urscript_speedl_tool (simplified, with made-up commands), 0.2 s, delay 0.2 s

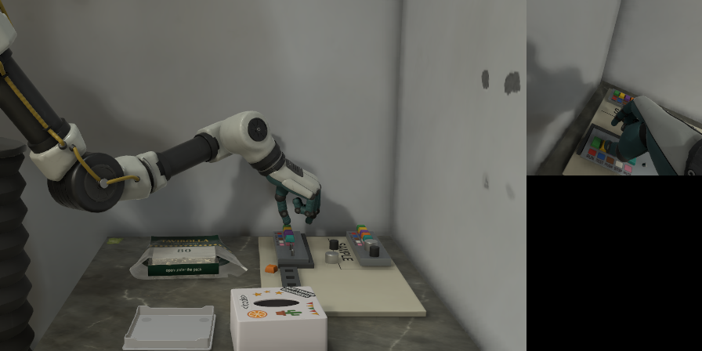R 73 346 1314, 0 95 31, 100 0 1, 17, tips 12 25 125, 15 68 125, 7 44 74, -10 40 66, -21 39 59. Camera 411, 0 19 98, 100 -1 0

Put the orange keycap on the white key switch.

speedl(in_tool([-0.060, -0.023, -0.027, 0.19, 0.00, -0.59]), a=5)
rq_move(211)
set_thumb([0.000, 0.000, 0.000])
set_index([0.000, 0.000, 0.000])
set_middle([0.000, 0.000, 0.000])
set_ring([0.000, 0.000, 0.000])
set_little([0.000, 0.000, 0.000])
